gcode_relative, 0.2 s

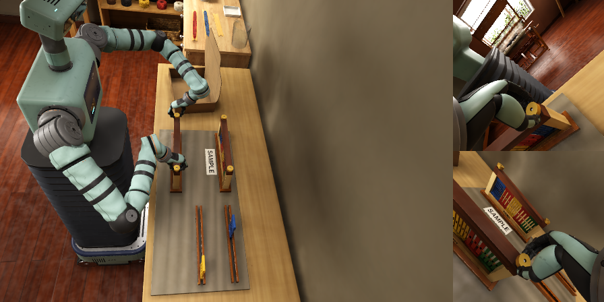R 365 -103 981, 0 2 -100, 100 8 0, 20, tips 11 23 104, 19 55 105, 6 55 105. L 364 205 981, 0 -1 -100, 100 9 0, 20, tips 13 -23 104, 20 -56 105, 6 -55 105. Base. Camera 353 -841 2058, 17 60 -78, 99 -9 14

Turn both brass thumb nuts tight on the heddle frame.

T1 G91 G1 X-0.1 Y-0.7 Z0.4 A0.0 B-0.3 C-11.4 S4.3
T2 G91 G1 X0.3 Y-0.5 Z0.2 A0.1 B0.0 C-11.6 S4.3
T2 M100 (thumb) -0.1 1.3 0.4
